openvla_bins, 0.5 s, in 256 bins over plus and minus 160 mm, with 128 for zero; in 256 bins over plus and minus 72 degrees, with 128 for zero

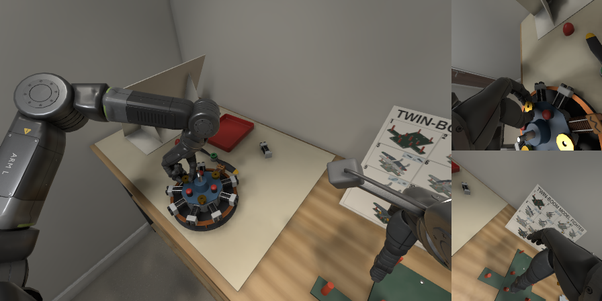R 246 134 304, 8 73 68, 67 -54 51, 96, tips 15 -12 123, 21 106 124, 4 106 125, -13 107 122, -28 104 102. L -119 81 603, 11 86 49, 94 6 -33, 17, tips 15 -31 124, 24 -63 125, 6 -62 125, -9 -40 58, -21 -40 53. Base. Camera 1398, -8 -73 -68

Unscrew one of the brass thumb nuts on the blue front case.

128 128 128 128 128 128 255 128 128 128 128 128 128 128 128 128 128 128 128 128 128 128 128 128 128 131 155 152 68 127 138 129 129 122 128 129 121 129 128 128 130 128 128 129 128 128 128
